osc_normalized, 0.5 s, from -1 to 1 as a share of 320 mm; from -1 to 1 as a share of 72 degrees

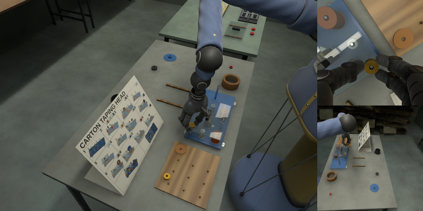R 652 100 101, 0 0 -100, 85 53 0, 18, tips 0 -21 177, 15 19 178, -15 20 178. Base. Camera 760 756 903, 5 -69 -73, -100 -8 0

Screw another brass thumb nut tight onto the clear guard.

[0.007, -0.003, 0.001, 0.001, 0.000, 0.599, 0.61, 0.000, -0.016, 0.002, 0.000, 0.018, 0.001, 0.000, 0.018, 0.001, 0.000, 0.000, 0.000]
